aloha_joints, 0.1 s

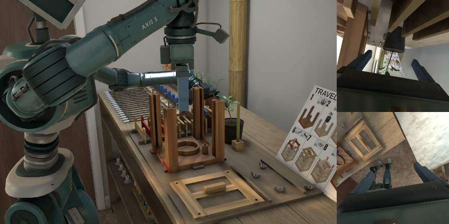R joints 126 56 -97 96 113 -110 43, 423 -300 395, -1 -1 -100, 0 -100 1, 110. L joints 31 56 -24 71 114 -61 108, 570 372 134, 53 -69 -49, 80 60 2, 110. Torso joints 470. Base. Camera 408 -1089 638, -2 94 -33, 100 1 -4
[0.548, 0.973, -0.417, 1.236, 1.986, -1.066, 1.891, 1.00, 2.196, 0.976, -1.701, 1.674, 1.969, -1.924, 0.744, 1.00, 0.470, 0.000, 0.000, 0.000]

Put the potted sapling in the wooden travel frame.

[0.544, 0.949, -0.421, 1.234, 1.983, -1.030, 1.928, 1.00, 2.196, 0.976, -1.701, 1.676, 1.969, -1.924, 0.746, 1.00, 0.470, 0.000, 0.000, 0.000]
